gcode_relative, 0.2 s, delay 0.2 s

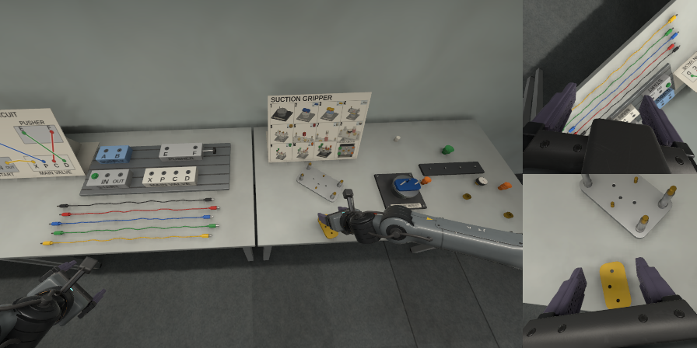R 413 -323 91, 50 2 -87, 8 -100 2, 72. L 348 423 243, 41 24 -88, 73 49 47, 94. Base. Camera 224 -15 850, 47 -11 -87, -22 -98 0

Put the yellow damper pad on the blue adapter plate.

T1 G91 G1 X-9.3 Y-0.9 Z-6.7 A0.3 B0.0 C0.3 S71.7
